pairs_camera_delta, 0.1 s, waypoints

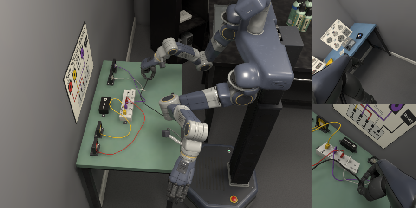R -42 -143 1754, 1 67 74, -99 -9 9, 5, tips 15 32 124, 16 59 126, 7 45 65, -10 42 58, -22 41 52. L 75 302 1206, 0 66 75, 43 -68 60, 96, tips 15 12 123, 21 -106 124, 4 -106 125, -13 -107 122, -28 -104 102. Base. Camera 1358, 0 -66 -75

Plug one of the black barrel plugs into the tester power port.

R: position x=-12 y=-5 z=-4 rotation rx=-5.0 ry=-0.9 rz=+0.4 grip=-5 thumb thumb_x=+1 thumb_y=+8 thumb_z=-2 index index_x=+1 index_y=-7 index_z=-2 middle middle_x=+0 middle_y=+0 middle_z=+0 ring ring_x=+0 ring_y=+0 ring_z=+0 little little_x=+1 little_y=-1 little_z=+1 | L: position x=+0 y=+0 z=+0 rotation rx=-0.1 ry=+0.1 rz=+0.1 | base forward=+1 left=+0 turn_left=+0.0
